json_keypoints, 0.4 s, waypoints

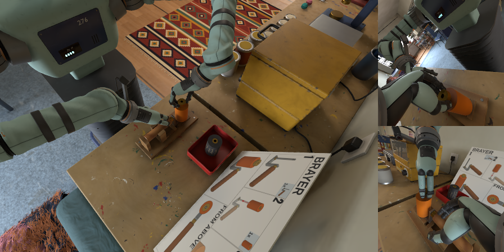R 437 43 100, -27 46 -84, 92 38 -9, 39, tips 13 13 105, 18 65 105, 4 66 105. L 459 130 119, 0 0 -100, 47 88 0, 20, tips 13 -23 104, 18 -56 105, 3 -54 105. Base. Camera 735 -135 644, -32 36 -88, 70 71 4
{"right": {"points": [469.4, -12.9, 201.1, 409.3, 31.4, 102.5, 464.1, 53.9, 97.2], "thumb": [12.7, 13.4, 104.6], "index": [17.7, 65.1, 105.4], "middle": [3.8, 65.9, 105.2]}, "left": {"points": [459.2, 130.6, 239.3, 468.4, 147.9, 119.2, 449.4, 112.5, 119.4], "thumb": [13.0, -22.5, 104.4], "index": [17.7, -56.1, 105.2], "middle": [2.8, -54.4, 105.1]}, "base": [0.0, 0.0, 0.000]}

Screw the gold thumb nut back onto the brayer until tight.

{"right": {"points": [468.6, -13.7, 201.5, 408.7, 30.8, 103.0, 463.1, 53.1, 97.7], "thumb": [12.8, 13.3, 104.5], "index": [17.7, 64.9, 105.4], "middle": [3.7, 65.8, 105.2]}, "left": {"points": [458.6, 128.7, 239.9, 468.1, 149.5, 119.9, 448.1, 108.8, 119.8], "thumb": [13.8, -19.9, 104.6], "index": [17.7, -59.7, 105.4], "middle": [2.6, -57.5, 105.2]}, "base": [0.0, -0.1, 0.000]}
